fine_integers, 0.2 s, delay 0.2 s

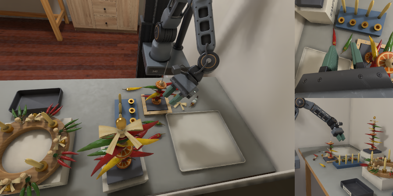R 547 -79 980, 29 -64 -71, -91 -41 0, 32. Base. Camera 854 -263 1392, -59 18 -78, 13 98 13
54654,-7887,98034,21634,-14027,8889,3205,0,0,0

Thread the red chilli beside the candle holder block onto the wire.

61570,-10754,91892,20840,-14798,8660,3205,3,0,0
